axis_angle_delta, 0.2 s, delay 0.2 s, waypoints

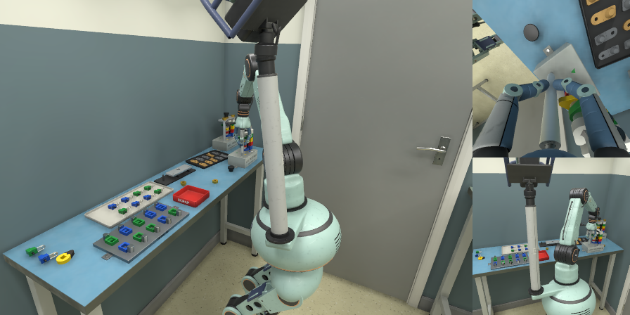R 311 -384 133, 0 2 -100, 39 -92 -2, 11, tips 0 -12 145, 10 5 145, -15 7 146. Base. Camera -291 897 597, 41 -84 -36, -89 -45 3

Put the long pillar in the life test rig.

position: -0.1 0.0 0.4; rotation: -0.93 -0.35 0.09 0.3; gripper: 2.0; thumb: 0.0 -0.5 0.0; index: 0.3 0.1 0.0; middle: -0.3 0.2 0.0
base: 0.0 -0.1 0.0
